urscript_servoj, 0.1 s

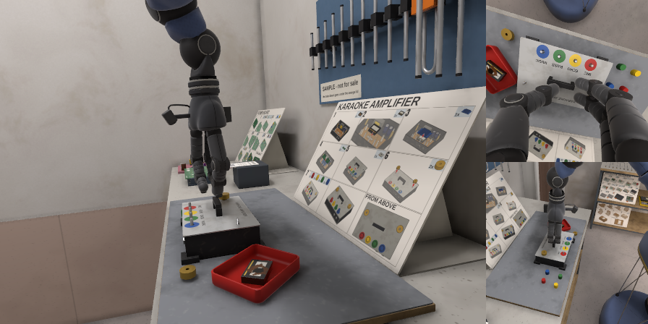R joints 130 26 -113 119 -69 29 95, 633 -50 116, 1 1 -100, 8 100 1, 27, tips 0 -25 176, 15 24 178, -15 24 178. Torso joints 450. Base. Camera 419 -614 252, 45 88 -16, 88 -46 -7
servoj([2.2697, 0.4517, -1.9721, 2.0687, -1.2006, 0.4989, 1.6626])
rq_move(210)
set_thumb([0.000, -0.025, 0.176])
set_index([0.015, 0.024, 0.178])
set_middle([-0.015, 0.024, 0.178])
set_torso([0.450])
set_base([0.000, 0.000, 0.0000])

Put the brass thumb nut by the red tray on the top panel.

servoj([2.3099, 0.4958, -2.0058, 2.1345, -1.1798, 0.5031, 1.3157])
set_index([0.015, 0.025, 0.178])
set_base([0.000, 0.000, -0.0001])
